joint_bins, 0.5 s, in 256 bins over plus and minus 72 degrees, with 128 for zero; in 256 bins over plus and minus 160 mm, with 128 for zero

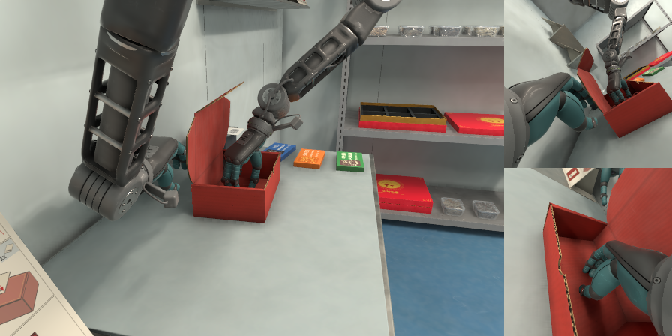R joints -31 0 -23 79 -154 21 121, 169 -7 875, 1 0 -100, 60 80 1, 26, tips 15 26 124, 24 67 125, 6 67 125, -10 40 66. L joints 10 43 -70 58 -16 68 28, 248 183 976, 4 -70 -71, -4 71 -71, 30, tips 15 -25 124, 24 -69 126, 6 -70 125, -10 -40 66. Torso joints 733. Base. Camera -63 823 1254, 23 -91 -35, -97 -25 0

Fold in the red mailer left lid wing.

128 128 128 128 128 128 128 92 128 130 129 128 128 128 128 128 128 128 128 128 107 132 137 146 147 109 110 81 128 128 128 128 128 128 128 128 128 128 128 128 128 128 128 128
